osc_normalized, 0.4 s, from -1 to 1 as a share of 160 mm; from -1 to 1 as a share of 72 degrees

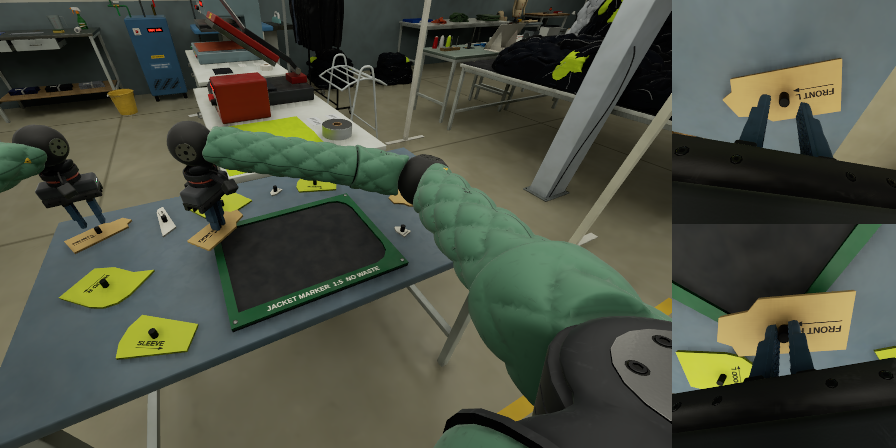R 773 -64 67, 1 0 -100, -69 73 -1, 12. L 974 220 42, 0 0 -100, 0 100 0, 30. Base. Camera 141 -41 527, 67 -38 -64, -49 -87 1

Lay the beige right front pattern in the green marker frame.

[0.019, -0.288, -0.014, 0.001, -0.001, -0.368, 1.00, 0.001, -0.002, 0.000, 0.000, 0.000, 0.000, 0.45, 0.000, 0.000, 0.000]
